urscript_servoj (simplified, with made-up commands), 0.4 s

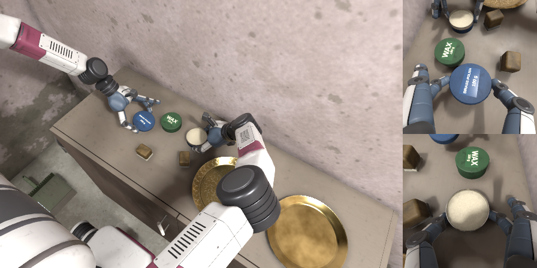R joints 100 15 43 54 -7 -50 -11, 663 -58 19, -5 64 -77, 99 12 4, 68, tips 0 -47 145, 23 77 145, 0 39 147, -23 88 140. L joints 124 30 24 95 8 -25 -15, 588 152 59, 13 -59 -79, -99 -14 -6, 75, tips 0 48 145, 23 -85 142, 0 -44 147, -23 -81 144. Torso joints 187. Camera 231 -312 837, 46 27 -84, 55 -84 3
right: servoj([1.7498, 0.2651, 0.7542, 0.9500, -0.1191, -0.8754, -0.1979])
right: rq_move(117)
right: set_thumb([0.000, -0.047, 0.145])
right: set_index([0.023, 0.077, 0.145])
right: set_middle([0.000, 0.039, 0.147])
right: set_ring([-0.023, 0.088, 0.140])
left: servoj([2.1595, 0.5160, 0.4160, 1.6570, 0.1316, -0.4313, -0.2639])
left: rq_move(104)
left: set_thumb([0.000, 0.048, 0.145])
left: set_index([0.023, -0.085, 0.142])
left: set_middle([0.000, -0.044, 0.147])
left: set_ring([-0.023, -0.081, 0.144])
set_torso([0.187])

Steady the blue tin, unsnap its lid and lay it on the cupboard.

right: servoj([1.7458, 0.2614, 0.7540, 0.9396, -0.1167, -0.8884, -0.1935])
right: rq_move(148)
right: set_thumb([0.000, -0.031, 0.144])
right: set_middle([0.000, 0.015, 0.142])
right: set_ring([-0.023, 0.081, 0.144])
left: servoj([2.0923, 0.5124, 0.4072, 1.6329, 0.1141, -0.3987, -0.2907])
left: rq_move(135)
left: set_thumb([0.000, 0.033, 0.144])
left: set_index([0.023, -0.089, 0.140])
left: set_middle([0.000, -0.020, 0.143])
left: set_ring([-0.023, -0.080, 0.145])
